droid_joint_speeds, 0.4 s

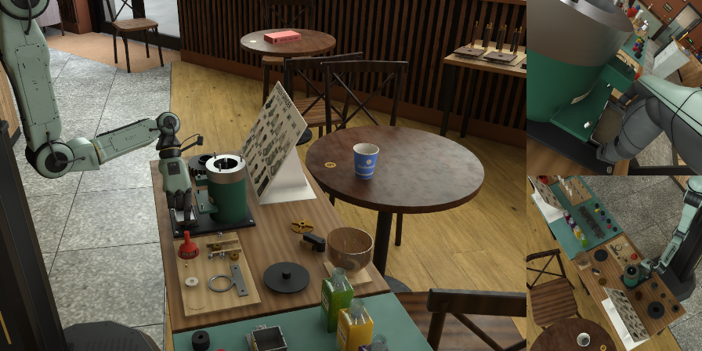R joints -32 -7 102 -35 -108 108, 396 57 842, 1 0 -100, 13 -99 0, 57, tips 18 5 149, 19 107 150, 8 54 75, -13 52 67. Torso joints 777. Base. Camera 482 -1254 1680, 10 87 -49, 99 -12 -1

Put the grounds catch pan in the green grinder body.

[0.02, 0.02, -0.04, 0.03, 0.00, 0.01, 0.63, 0.000, 0.000, 0.000, 0.000, 0.000, 0.000, 0.000, 0.000, 0.000, 0.000, 0.000, 0.000, 0.000, 0.000, 0.000, 0.000]
